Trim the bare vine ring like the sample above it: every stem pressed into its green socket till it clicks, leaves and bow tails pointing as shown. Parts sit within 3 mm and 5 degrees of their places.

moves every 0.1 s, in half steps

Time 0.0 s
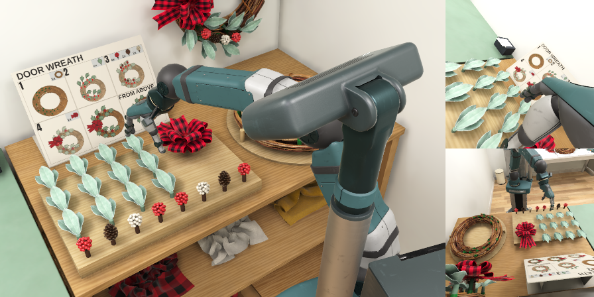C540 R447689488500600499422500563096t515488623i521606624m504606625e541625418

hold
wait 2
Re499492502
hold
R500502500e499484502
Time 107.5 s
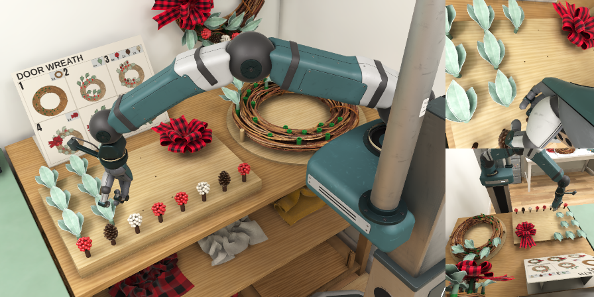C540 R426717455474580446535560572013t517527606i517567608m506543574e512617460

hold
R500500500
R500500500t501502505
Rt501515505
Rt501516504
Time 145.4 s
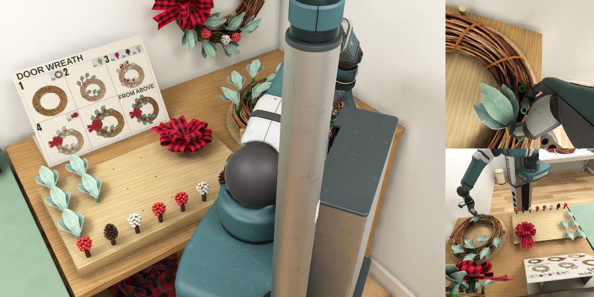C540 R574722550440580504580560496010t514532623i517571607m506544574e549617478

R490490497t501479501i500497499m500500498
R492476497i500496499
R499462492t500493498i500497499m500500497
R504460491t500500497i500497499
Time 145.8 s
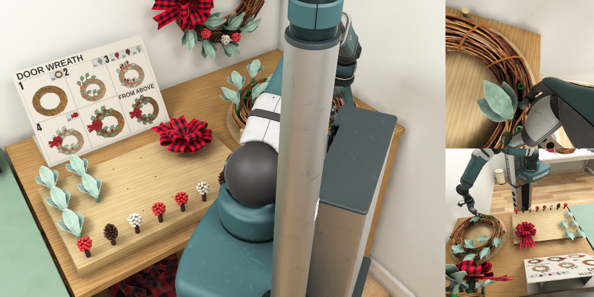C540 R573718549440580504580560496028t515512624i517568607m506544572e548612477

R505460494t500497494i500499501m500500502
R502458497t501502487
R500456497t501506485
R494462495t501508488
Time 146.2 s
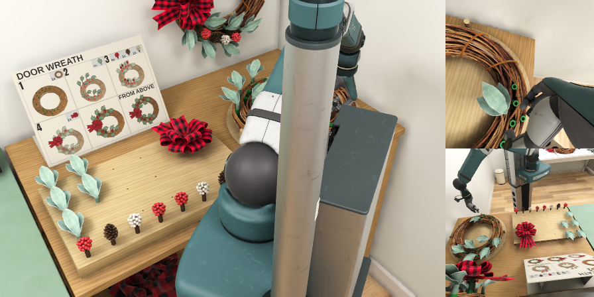C540 R574709548440580504580560495025t516515612i517567608m506543574e547606474

R486468495500496500500t500508494
R474476491500492500500
R463486483500492500500
R458494482500490500500t501504500
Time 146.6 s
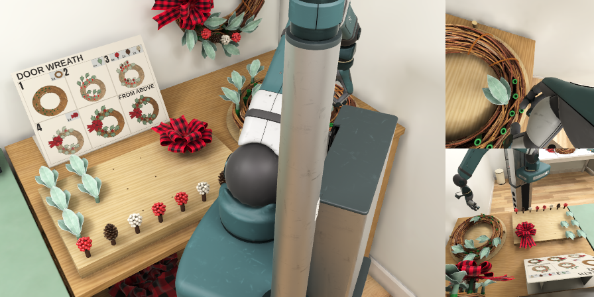C540 R568703546440580501580560499017t516523606i517567608m506544574e544600472

R455498480500488500500
R446500478500488500500t501503500
R436498473500486500500t500506498i501492497m500500499
R415498463499480502500t500501500i500499500m500500501
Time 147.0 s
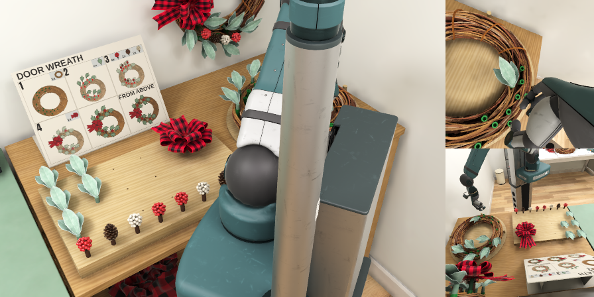C540 R556703540440580496580560507012t517527606i517566607m506544574e538593469

R397500455497476500500i500501500
R389500452500474500500m500500501
R388498451500472500500i500502501
R388498451499472502500
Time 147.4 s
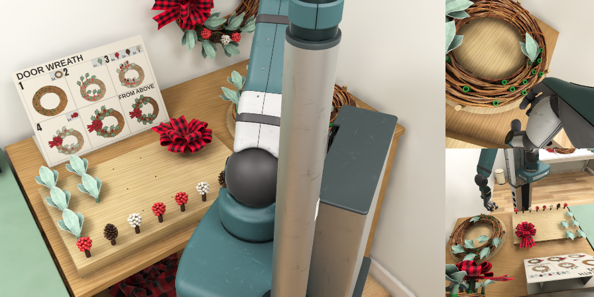C540 R533703530442580484577560523013t517527606i518567607m506543575e527584464

R388500451497474500500
R386500450500474500500
R385500451500472500500
R385500451500472500500
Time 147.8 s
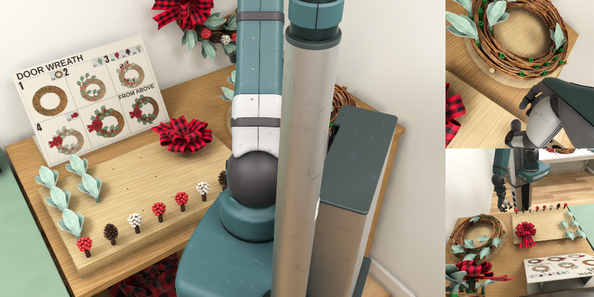C540 R508703518447580473571560538013t517527607i518567608m506543575e515578459

R385500451500472500500
R383500450498472499500
R383498450498474499500
R384498453500474500500
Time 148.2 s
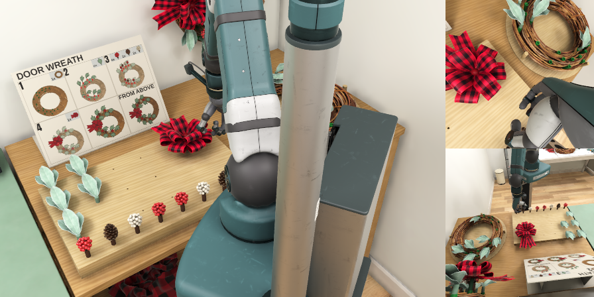C540 R482703507454580462561560552013t517527607i518567608m506543575e503575454

R384498453500474500500
R383500450500474500500
R383500450500472500500
R383500450500472500500
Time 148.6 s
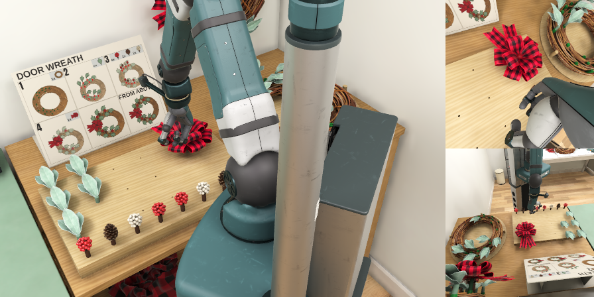C540 R460703497461580454551560562013t517527607i518567608m506543575e491575450

R384500453500474500500
R384500453500474500500
R384500453500474500500
R388504453500474500500
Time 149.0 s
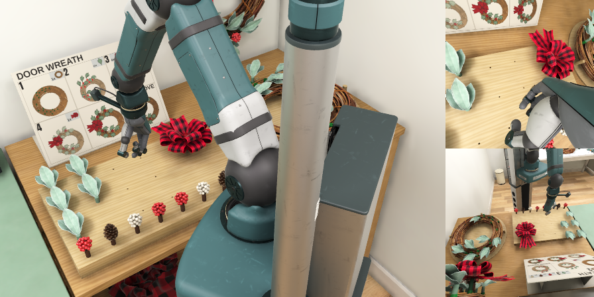C540 R432703484473580446535560572013t517527607i518567608m506543575e478578446

R400512457500478500500
R420536467500482500500
R441560479502488501500
R467560491502494501500
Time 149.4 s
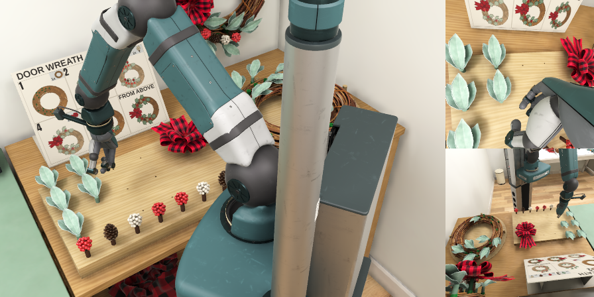C540 R415711476482580443525560576013t517527607i518567608m506543575e466585445

R490546497
R498526499
hold
hold
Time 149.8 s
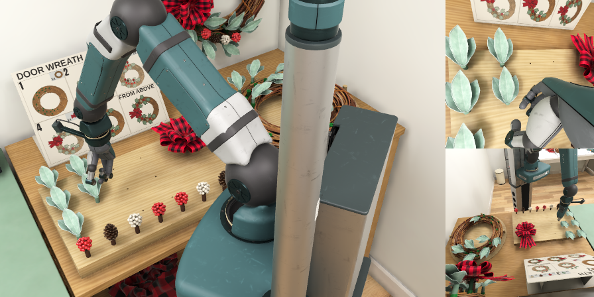C540 R413717476482580443524560576013t517527607i518567608m506543575e463589447

hold
hold
R500500503
Rt501513505
Rt501515505
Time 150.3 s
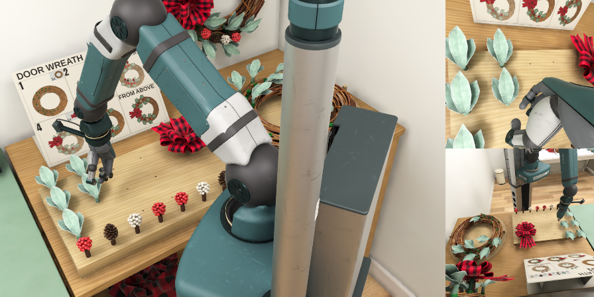C540 R413717476482580443524560576011t517529608i518567608m506543575e463589447

Rt501514504
Rt500506504
Rt499501504
Rt499499504
Rt499498504
Rt500498504
Rt500498504
Rt500498503
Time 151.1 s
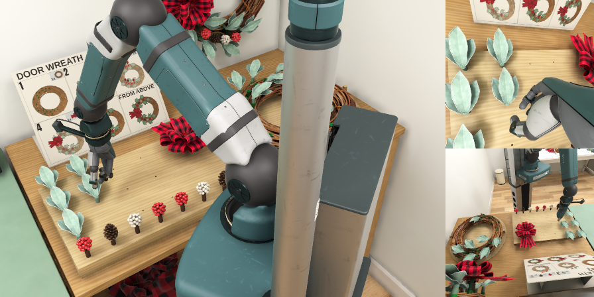C540 R413717476482580443524560576002t517538620i518567608m506543575e463589447

Rt499497503
R501500498t499497502
Rt499497502
R500510500
R500530503t499498502
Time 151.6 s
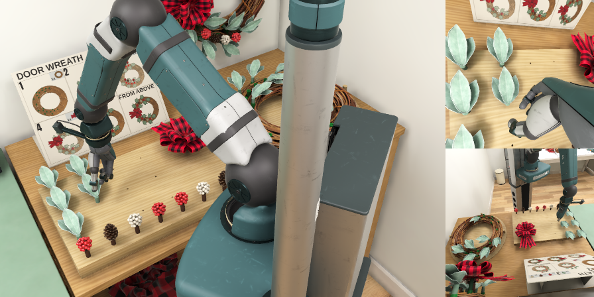C540 R413718476482580443524560576005t516535622i518567608m506543575e463590448

R502544504
R504550505t500498501
R502544504t500498501
R499532502500502500500
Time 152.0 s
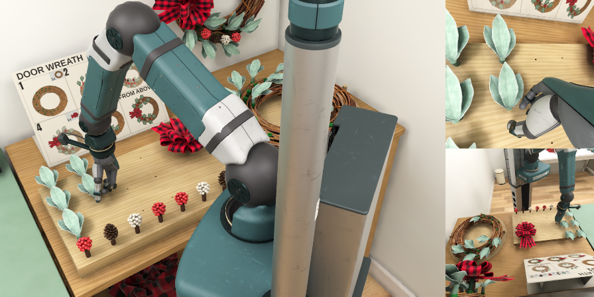C540 R414728477482580443524560576008t515533624i518567608m506543575e459596451

R494518501
R486508502
R482502502
R483500500
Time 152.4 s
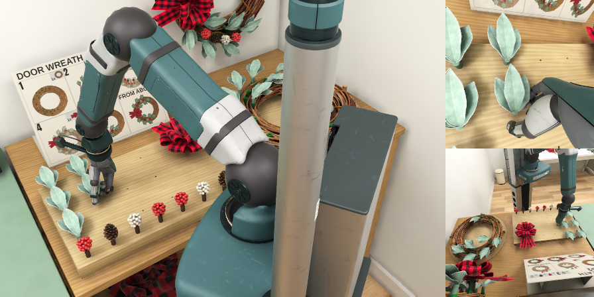C540 R411730477481580443525560576008t515532625i518567608m506543575e457599452

R488500499
hold
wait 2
Rt500488500
R498498499t500503500
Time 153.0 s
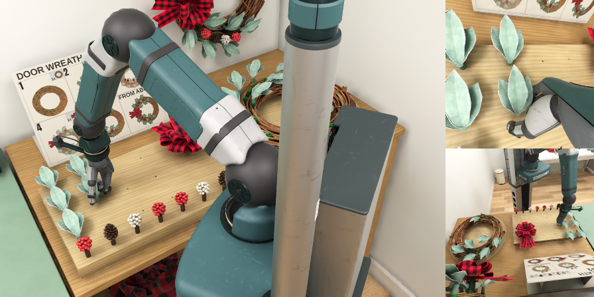C540 R410730477481580443525560576010t515530625i518567608m506543575e457599451

Rt502521495
R500500500
hold
Rt501508498
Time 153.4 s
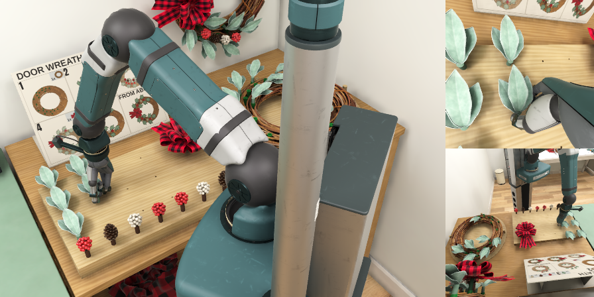C540 R410730477481580443525560576000t516546622i518567608m506543575e457599451

Rt502511495
Rt502511495
Rt502509495
hold
hold
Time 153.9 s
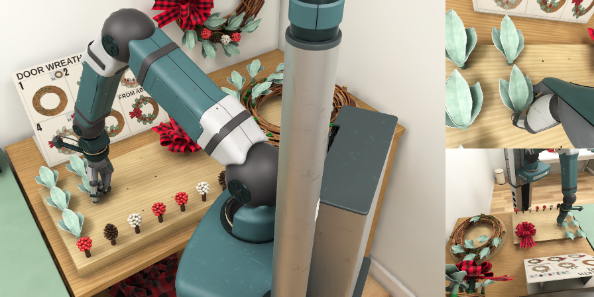C540 R410730477481580443525560576000t516547621i517568608m506543575e457599451

R502494501
R500484500
R500472500
R500462500
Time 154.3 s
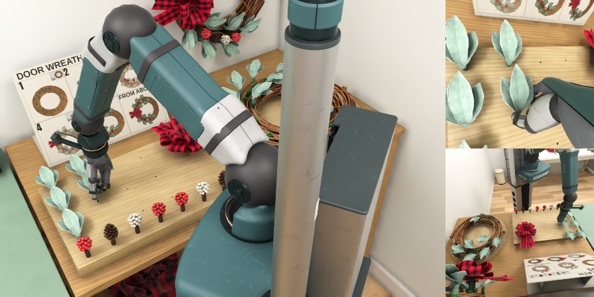C540 R410727477481580443525560576000t517548620i517570608m506543575e458597450

R500460500t501504499
R498462499t502508496
R498448499
R502428501t501507496
